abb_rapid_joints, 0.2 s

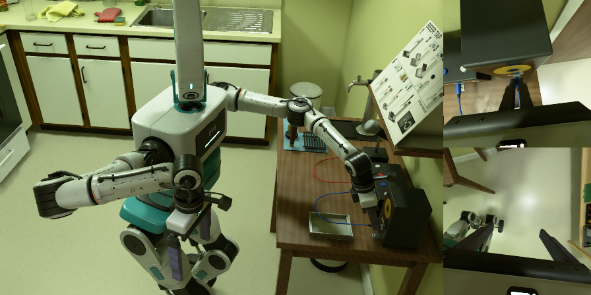R joints 18 110 6 118 120 -102 29, 296 -404 233, 0 0 -100, 0 -100 0, 128. L joints 92 6 -99 48 77 -74 64, 692 108 56, 37 14 -92, 33 -94 -1, 10. Torso joints 286. Base. Camera 658 -996 1035, -35 74 -57, 90 44 1
T_ROB_R: MoveAbsJ [18.4,110.3,6.3,118.4,119.7,-101.8,29.3], vmax, fine, tool0;
T_ROB_R: g_MoveTo 128.0;
T_ROB_L: MoveAbsJ [92.0,6.1,-99.0,47.6,76.7,-74.5,64.0], vmax, fine, tool0;
T_ROB_L: g_MoveTo 10.5;
Set_torso [285.5];
Set_base [0.0,0.0,0.0];

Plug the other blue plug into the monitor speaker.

T_ROB_R: MoveAbsJ [17.6,110.6,6.7,118.2,119.8,-101.5,29.1], vmax, fine, tool0;
T_ROB_L: MoveAbsJ [91.7,5.1,-99.0,44.8,76.0,-73.2,62.5], vmax, fine, tool0;
T_ROB_L: g_MoveTo 0.0;
Set_base [0.1,0.0,0.0];
